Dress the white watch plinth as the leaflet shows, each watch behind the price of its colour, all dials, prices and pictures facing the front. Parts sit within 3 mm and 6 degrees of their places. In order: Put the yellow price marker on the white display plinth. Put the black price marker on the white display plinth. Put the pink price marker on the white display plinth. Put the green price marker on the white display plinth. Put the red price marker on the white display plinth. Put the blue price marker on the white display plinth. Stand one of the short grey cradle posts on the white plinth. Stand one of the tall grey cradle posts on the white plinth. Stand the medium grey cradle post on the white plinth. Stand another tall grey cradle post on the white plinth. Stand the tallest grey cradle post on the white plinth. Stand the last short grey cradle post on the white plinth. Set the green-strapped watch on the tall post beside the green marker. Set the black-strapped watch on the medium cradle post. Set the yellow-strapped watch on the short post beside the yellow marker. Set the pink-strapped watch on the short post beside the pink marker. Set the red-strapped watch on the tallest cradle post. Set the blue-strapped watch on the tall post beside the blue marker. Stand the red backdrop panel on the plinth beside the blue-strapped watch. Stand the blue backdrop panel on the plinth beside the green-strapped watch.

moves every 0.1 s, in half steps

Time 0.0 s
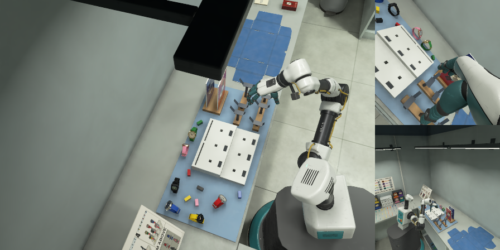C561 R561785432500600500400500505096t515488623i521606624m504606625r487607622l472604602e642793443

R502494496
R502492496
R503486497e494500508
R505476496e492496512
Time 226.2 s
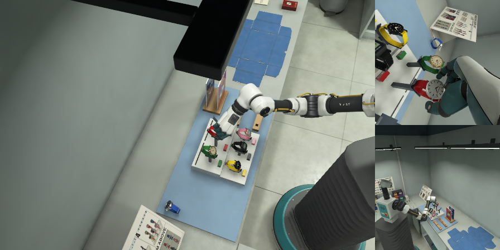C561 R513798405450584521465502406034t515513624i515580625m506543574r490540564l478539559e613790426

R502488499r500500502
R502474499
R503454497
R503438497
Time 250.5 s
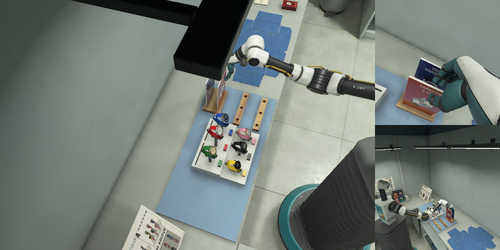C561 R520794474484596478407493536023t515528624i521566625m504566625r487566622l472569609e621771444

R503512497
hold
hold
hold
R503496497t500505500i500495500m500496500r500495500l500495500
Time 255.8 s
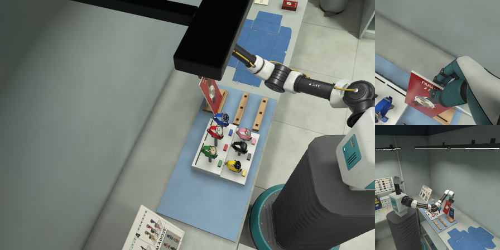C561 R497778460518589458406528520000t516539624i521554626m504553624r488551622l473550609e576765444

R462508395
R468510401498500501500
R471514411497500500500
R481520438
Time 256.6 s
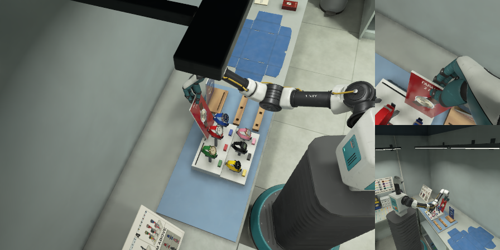C561 R488785435518588457406529520000t516539624i521554626m504553624r488551622l473550609e569773427

hold
R499500498499500498500
R494506500
R491510502497502497500
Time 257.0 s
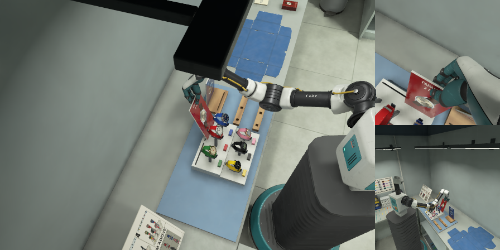C561 R488785435519588456406529519000t516539624i521554626m504553624r488551622l473550609e569772427

R491508502
R497502500499502498500
hold
R503496497
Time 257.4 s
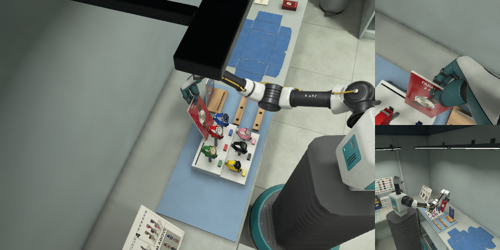C561 R486787435519587455407531520000t516539624i521554626m504553624r488551622l473550609e568771426

hold
hold
R499498498
R497500500500500503500
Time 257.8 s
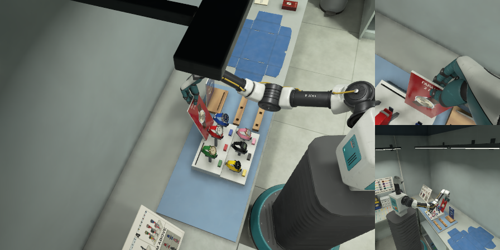C561 R485788435519587455407531520000t516539624i521554626m504553624r488551622l473550609e568771426

R496500501
R496500501
R497498500500500500500
R499498498
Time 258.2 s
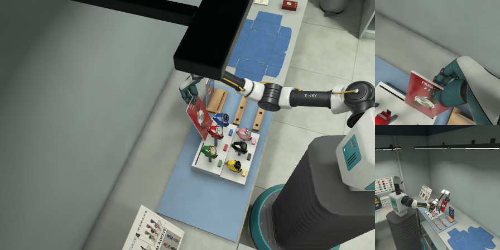C561 R484788436519587455407530520000t516539624i521554626m504553624r488551622l473550609e567770426

R499498498
hold
R499498498i499490496m500498499
hold
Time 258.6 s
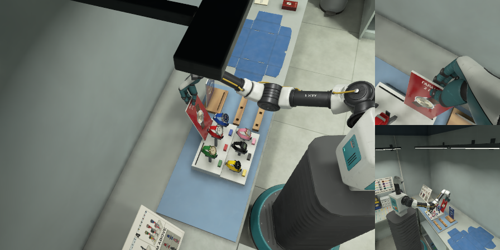C561 R483789436519587455407530520000t516539624i521554626m504553624r488551622l473550609e567770426

R510494497502502506500
R523488490506502513500
R538486486508502522500
R548484482509502526500
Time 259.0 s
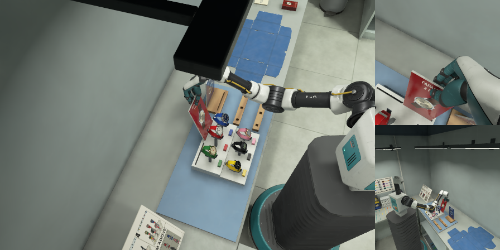C561 R488787435508591459404519523000t516539624i521554626m504553624r488551622l473550609e573777428

R558486479509502529500
R564488476512500532500
R566492475512500532500
R561494476510502531500
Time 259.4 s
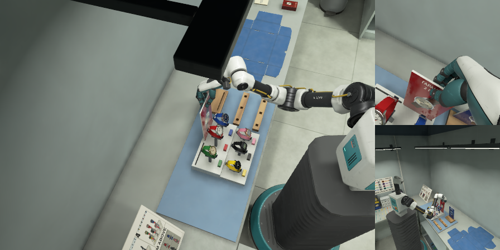C561 R500786431486593467403494525000t516539624i521554626m504553624r488551622l473550609e592790436

R541496483506500519500
hold
hold
hold
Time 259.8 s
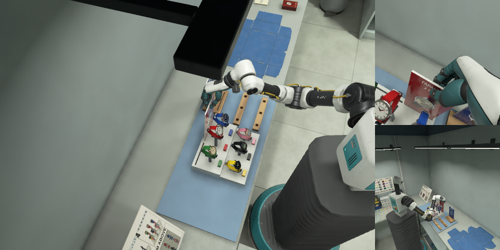C561 R503786430481593468404488524000t516539624i521554626m504553624r488551622l473550609e601792439

hold
hold
R500498497
hold
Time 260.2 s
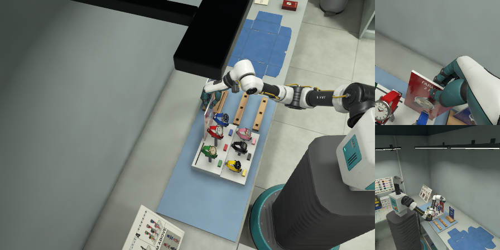C561 R503786430481593468404489524000t516539624i521554626m504553624r488551622l473550609e600792439

hold
hold
R504496505
R508494509501500502500
R508496509
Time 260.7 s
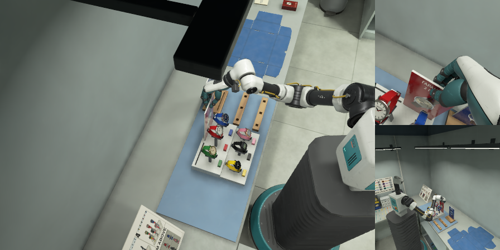C561 R503786431481593468404488524000t516539624i521554626m504553624r488551622l473550609e602791441

R505498503
R502498496503500500500
R498498489506500498500
R495500485506500498500
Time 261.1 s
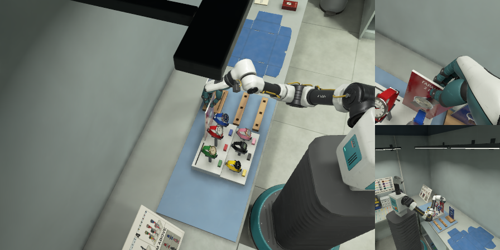C561 R504786431481593470404488524000t516539624i521554626m504553624r488551622l473550609e601792440

R495500485506500498500
R497502484506500498500
R497500484506500498500
R498498489
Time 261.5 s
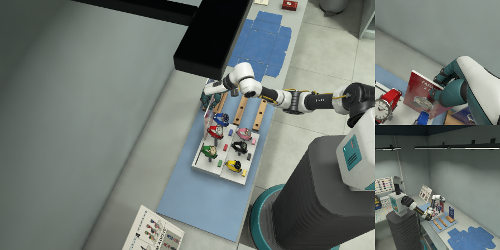C561 R503787428483595474403489524000t516539624i521554626m504553624r488551622l473550609e597794433

hold
hold
hold
R502500496502504499500
R500504494500508497500
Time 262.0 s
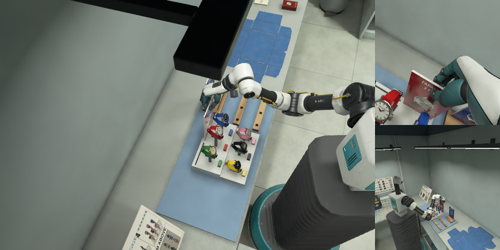C561 R502787428483595475404489525000t516539624i521554626m504553624r488551622l473550609e596795432

R502506493500510497500
R502504493500512497500
R502504493500510497500
R500504494500510497500
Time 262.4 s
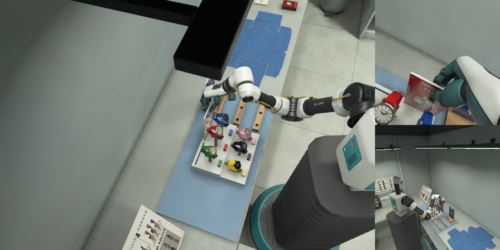C561 R502789427483596476405492532000t515538624i521553625m504553624r488552622l472551609e595797427

R500502497500508497500
R500500497t500515495i500492497m500499500r500498499l501499500
hold
R503498497500502500500
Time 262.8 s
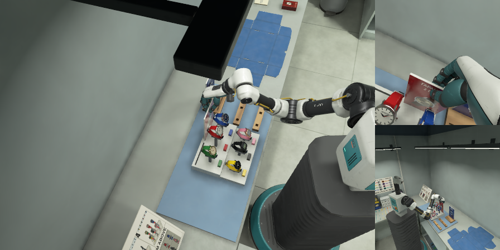C561 R502790427484596476406493535001t515538624i521553625m504553625r488552622l472552610e594797425

hold
Ri499494498l501498499
Rt500512496i499495498r500498499
Rt500504499i500498499m500499500r500499500l500499500
Rt500499500i500501500m500501500r500501500l500501500
Rt500497500i500503500m500504500r500503500l500502500
Rt500495500i500505500m500506500r500505500l500504500
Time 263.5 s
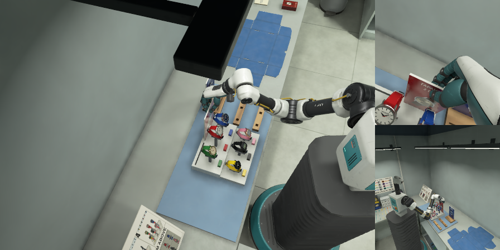C561 R502790427484596476407493535004t515535625i521554625m504555625r487554622l473553610e594797424

R500498497t500494500i500508500m500507501r500509499l500513500
Rt500497500i500506500m500505500l500510500
Rr500505500l500506499
Rm500501500l500502500
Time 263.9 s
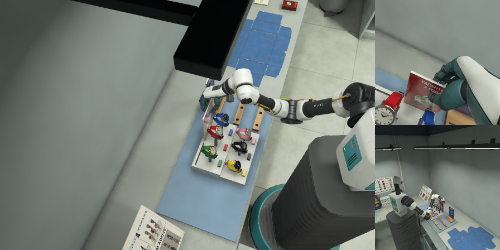C561 R502790427484596476407493535015t515531625i521561625m504561625r487562621l473564609e594797424

Rt500501500
hold
hold
hold
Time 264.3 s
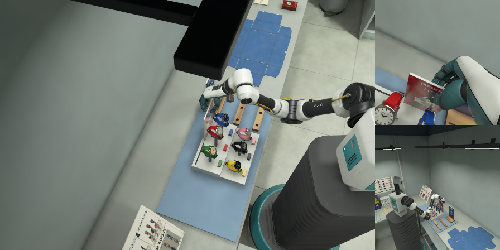C561 R502790427484596476407493535015t515532625i521562625m504562625r487563622l473565610e594797424

R503482497t500496500i500504500m500504500r500504500l500504500
R502466499
R501454502
R502456509
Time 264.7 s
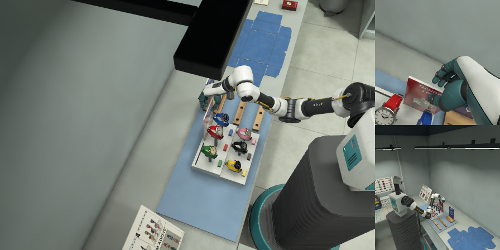C561 R502785427484596476407493535022t515528625i521565625m504566625r487566622l473569610e591795425

R505462533
R506474559502500499500
R507486581503500497500
R507494594
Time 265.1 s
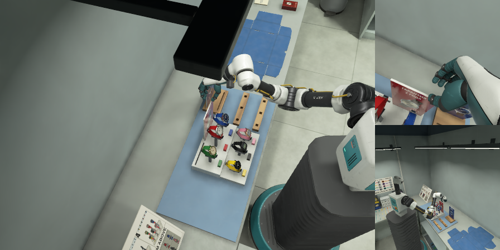C561 R503780436484596477407493535023t515528625i521565625m504566625r487567622l473569610e594788439

R507500597502500499500
R508502598502500499500
R507506597
R508508596
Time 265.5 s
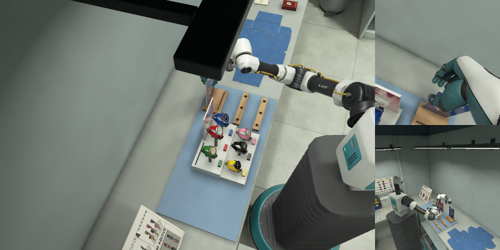C561 R504781460486597478407495535023t515528625i521565625m504566625r487567622l473569610e603777456

R510512592501500502500
R508514580
R507518557
R505518530500502503500
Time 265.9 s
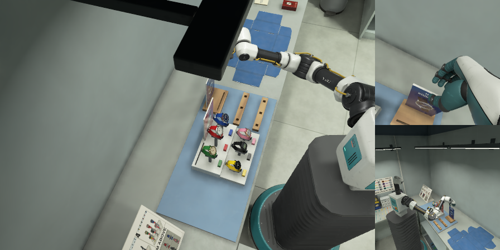C561 R506785477486596478406494535023t515528625i521565625m504566625r487567622l473569610e609769464

R502510511
hold
hold
R502496496
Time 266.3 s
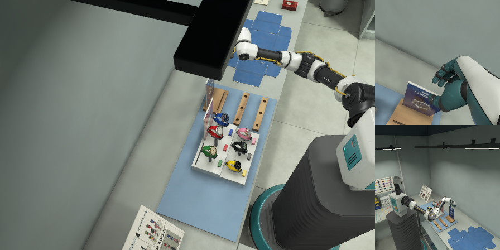C561 R506786479484596478407493536023t515528625i521565625m504566625r487567622l473569610e611769464

R502500496
R503516497
R502532499
R502538499
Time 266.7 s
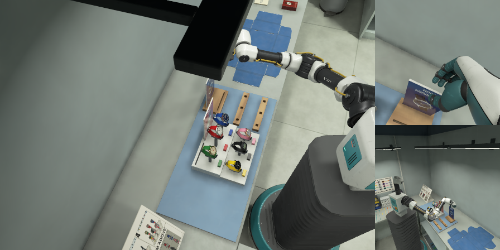C561 R506790479484596478407493536023t515528625i521565625m504566625r487567622l473569610e612770464

R500534497
R500524497
R502514496
hold
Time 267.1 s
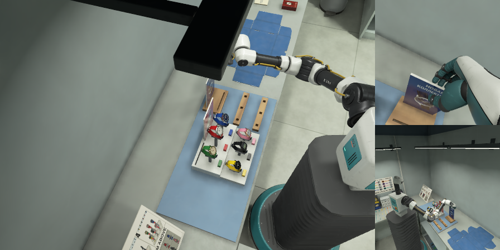C561 R506796479484596478407493536023t515528625i521565625m504566625r487567622l473569610e612773463

hold
hold
hold
Rt500507500i500495500m500495500r500494500l500495500
hold
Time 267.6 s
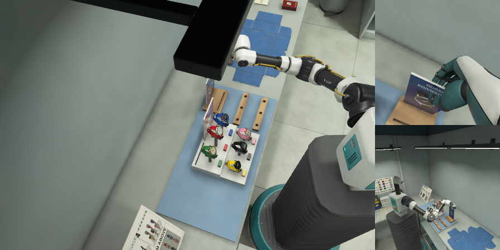C561 R506796479484596478407493536018t515531625i521563625m504564625r487564622l473566610e613773463

Rt500507500i500495500m500495500r500494500l500494500
Rt500506500i500495500m500495500r500494500l500494500
Rt500505500i500495500m500495500r500494500l500494500
Rt500505500i500495500m500495500r500494500l500494500
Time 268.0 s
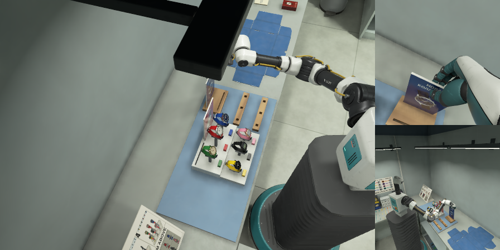C561 R506796479484596478407493536004t515538625i521557626m504557626r487557622l473559610e613773463

Rt500506500i500495500m500495500r500494499l500494499
Rt500501500i500494500m500495500r500498499l500495499
Rt500505498i500498499m500499499r501498499l500495500
Rt501511496i499497498m500499498r501498499
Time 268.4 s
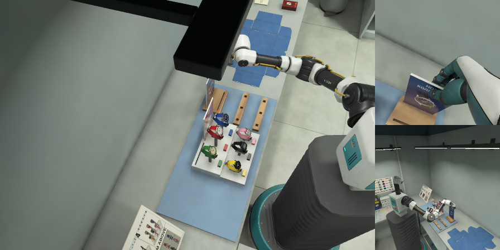C561 R506796479484596478407493536002t515537625i522554626m504554626r487554622l472553610e613773463

Rt502519493i499495497m500499498l500499500
Rt502521492i499493497m500497498l501498499
R500494497
R500480497t502519493
R500462494t502518493m500496499
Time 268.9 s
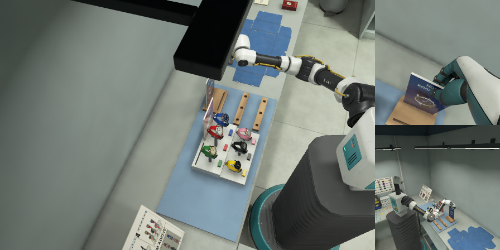C561 R506795479485596478407493535000t515539625i521555625m504555625r488554622l472554610e612772463

R494458481497500500500
R484464463494500500500
R469472437492498499500i499491497l500499500
R458478415487496498500
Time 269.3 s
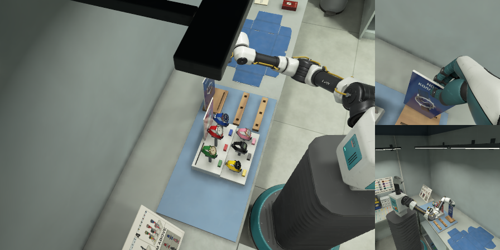C561 R503788472485595474406495535000t515540624i521556626m504554625r488553622l473552609e606774459

R452484401485496497500
R449486398485496497500
R451486397487494498500
R452486399489494496500t501517494i500489496l500499500
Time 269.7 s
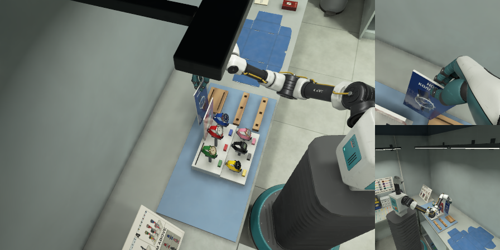C561 R493786453488593465405500532000t515540624i520556626m504555625r488553622l473552609e590781444

R454488397489494496500
R454488394490496495500
R454488394492496494500
R456486393495496491500
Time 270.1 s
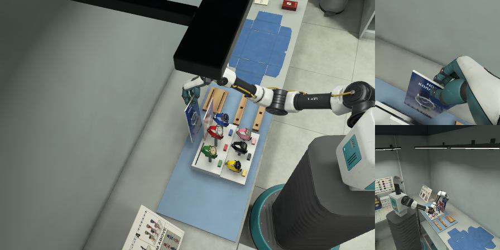C561 R482784429493590457404506528000t515540625i521556626m504554625r488553622l473552610e575782425

R460488395498496489500
R463488392503494482500
R471492399512492471500
R481496408520490465500
